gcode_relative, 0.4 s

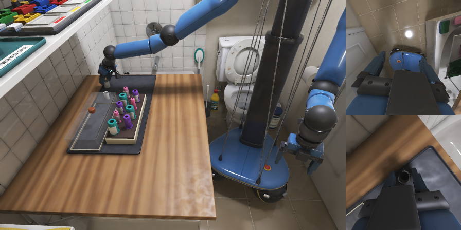R 327 -881 50, -3 -50 -87, -100 6 0, 46. L 510 150 55, 0 0 -100, 0 -100 0, 94. Camera 1078 -10 683, -66 -37 -66, -46 89 -4

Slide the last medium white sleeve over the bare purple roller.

T1 G91 G1 X-0.5 Y-0.4 Z-6.7 A0.0 B0.0 C0.0 S30.2
